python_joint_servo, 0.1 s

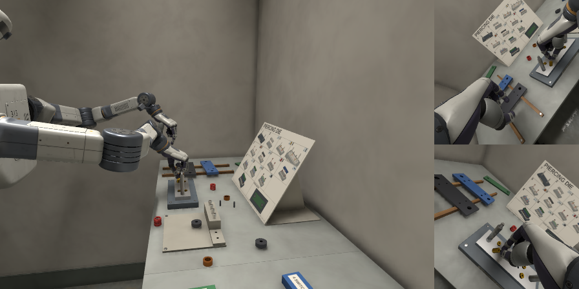R joints 78 2 -89 80 41 -75 81, 600 128 852, 3 8 -100, 100 7 4, 0, tips 15 42 124, 17 53 125, 7 44 71, -10 40 63, -21 39 57. L joints 59 63 -44 94 80 -71 -6, 593 359 943, 0 0 -100, -88 47 0, 11, tips 15 -28 124, 15 -66 125, 6 -43 74, -10 -40 66, -21 -39 59. Torso joints 621. Base. Camera 431 -903 1209, 30 93 -22, 95 -31 0
right.servo_j([1.370, 0.035, -1.553, 1.393, 0.714, -1.317, 1.413])
right.gripper.move(0.000)
right.move_thumb(0.015, 0.042, 0.124)
right.move_index(0.017, 0.053, 0.125)
right.move_middle(0.007, 0.044, 0.071)
right.move_ring(-0.010, 0.040, 0.063)
right.move_little(-0.021, 0.039, 0.057)
left.servo_j([1.022, 1.105, -0.774, 1.634, 1.405, -1.233, -0.097])
left.gripper.move(0.011)
left.move_thumb(0.015, -0.028, 0.124)
left.move_index(0.015, -0.066, 0.125)
left.move_middle(0.006, -0.043, 0.074)
left.move_ring(-0.010, -0.040, 0.066)
left.move_little(-0.021, -0.039, 0.059)
torso.move(0.621)
base.move(0.000, 0.000, 0.000)

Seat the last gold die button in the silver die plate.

right.servo_j([1.369, -0.038, -1.565, 1.330, 0.686, -1.462, 1.527])
right.move_thumb(0.015, 0.047, 0.123)
right.move_index(0.017, 0.048, 0.124)
right.move_middle(0.007, 0.044, 0.069)
right.move_ring(-0.010, 0.041, 0.061)
right.move_little(-0.021, 0.040, 0.055)
left.servo_j([1.023, 1.105, -0.774, 1.634, 1.404, -1.233, -0.096])
left.move_index(0.015, -0.065, 0.125)
